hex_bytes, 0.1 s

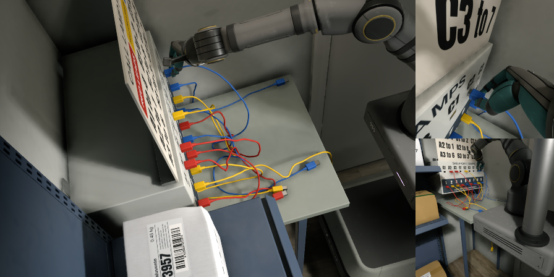R -220 782 699, -46 88 -8, -23 -3 97, 2, tips 12 30 103, 13 51 105, 6 37 53. Base. Camera 1883, -14 84 53, 99 17 0

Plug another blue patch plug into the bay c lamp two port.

81C800813800800800FFF8008008008008008008008008007FC7FF7FE
